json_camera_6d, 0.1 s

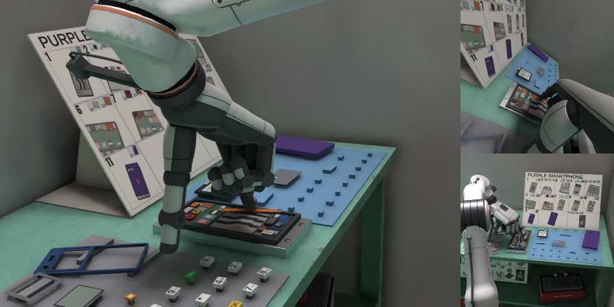R -23 83 719, 2 96 26, 59 -22 77, 102, tips 21 -16 175, 22 152 175, 9 61 106, -14 57 94, -30 56 85. Base. Camera 1098, -5 -95 -30
{"arm": {"position": [-0.023, 0.083, 0.719], "rotation": [-0.804, -0.140, 0.578, 0.594, -0.224, 0.773], "gripper": 0.102, "thumb": [0.021, -0.016, 0.175], "index": [0.022, 0.152, 0.175], "middle": [0.009, 0.061, 0.106], "ring": [-0.014, 0.057, 0.094], "little": [-0.030, 0.056, 0.085]}, "base": [0.000, 0.000, 0.000]}

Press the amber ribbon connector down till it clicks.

{"arm": {"position": [-0.029, 0.083, 0.723], "rotation": [-0.751, -0.162, 0.640, 0.660, -0.207, 0.722], "gripper": 0.099, "thumb": [0.021, -0.016, 0.175], "index": [0.022, 0.150, 0.175], "middle": [0.009, 0.062, 0.106], "ring": [-0.015, 0.057, 0.094], "little": [-0.030, 0.056, 0.085]}, "base": [0.000, 0.000, 0.000]}
